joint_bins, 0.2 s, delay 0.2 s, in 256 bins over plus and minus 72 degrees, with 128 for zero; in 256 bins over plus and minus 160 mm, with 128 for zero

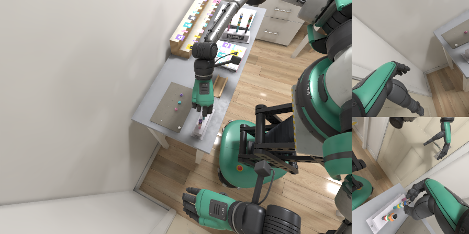R joints 97 35 -96 104 112 -54 -39, 403 31 963, 0 0 -100, -18 98 0, 17, tips 15 31 124, 23 62 125, 7 63 125, -10 40 66, -21 39 59. L joints -4 42 35 143 54 -102 16, 356 346 1017, 0 0 -100, -100 0 0, 96, tips 15 12 123, 21 -106 124, 4 -106 125, -13 -107 122, -28 -104 102. Torso joints 268. Base. Camera 405 320 1537, 17 -36 -92, -97 -22 -10

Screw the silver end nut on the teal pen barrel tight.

128 112 128 109 133 101 90 45 128 128 128 128 128 128 128 128 128 128 128 128 128 128 128 128 128 128 128 128 128 128 255 128 128 128 128 128 128 128 128 128 128 128 128 128 128 128 128 128 128 128
